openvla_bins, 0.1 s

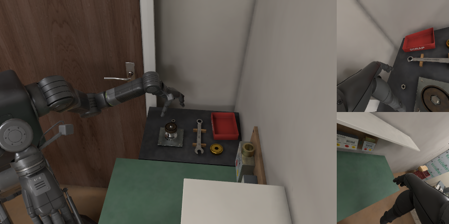R -255 244 740, -1 74 68, 57 56 -60, 96, tips 15 -12 123, 21 106 124, 4 106 125, -13 107 122, -28 104 102. L 21 -14 1448, 0 74 67, -77 43 -47, 96, tips 15 12 123, 23 -104 125, 6 -106 125, -10 -40 66, -22 -39 59. Base. Camera 1059, 0 -74 -68

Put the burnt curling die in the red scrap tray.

128 128 128 128 128 128 255 128 128 128 128 128 128 128 128 128 128 128 128 128 128 128 127 131 123 128 128 128 219 128 123 128 128 132 128 128 132 128 128 128 128 128 128 128 128 128 128
